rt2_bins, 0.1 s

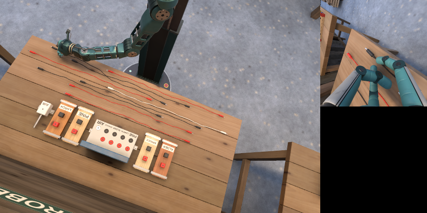R 246 -543 35, -5 -69 -72, 6 72 -69, 24, tips 0 29 107, 14 8 153, -14 8 153. Base. Camera 728 119 1194, -31 5 -95, -34 93 16

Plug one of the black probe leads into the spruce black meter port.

0 127 121 126 128 128 128 214 128 128 128 128 128 128 128 128 128 128 128 128
